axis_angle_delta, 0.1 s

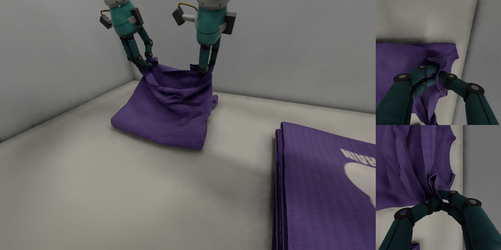R 577 29 152, 45 3 -89, 88 -19 44, 0, tips 0 -5 142, 12 6 144, -12 4 144. L 616 223 155, 34 -13 -93, 91 -18 36, 0, tips 0 8 143, 12 -9 145, -12 -9 145. Base. Head 10 38. Camera 193 15 247, 78 14 -62, 17 -99 0

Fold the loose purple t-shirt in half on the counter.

right position: 1.1 -0.2 -1.2; rotation: -0.29 -0.96 0.00 1.1; gripper: 0.1; thumb: 0.0 2.2 -1.5; index: 0.0 -2.0 -1.0; middle: 0.0 -1.7 -1.0
left position: 1.1 -0.1 -1.4; rotation: -0.29 -0.96 0.00 1.1; thumb: 0.0 -2.5 -1.6; index: 0.0 2.1 -1.1; middle: 0.0 2.0 -1.0
base: 0.0 0.0 0.0
